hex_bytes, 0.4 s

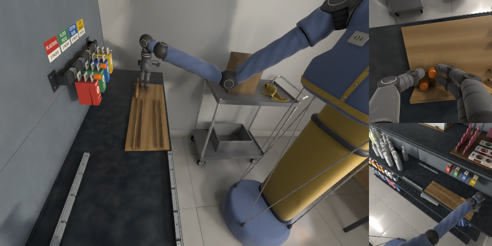R -175 550 1041, 0 100 0, -3 0 -100, 27, tips 0 -25 176, 15 24 178, -15 25 178. Base. Camera 583, 9 63 77, 99 -14 0

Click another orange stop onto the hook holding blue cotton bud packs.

805801801800800800DE08008107FF8007F78098007FD80A800800800
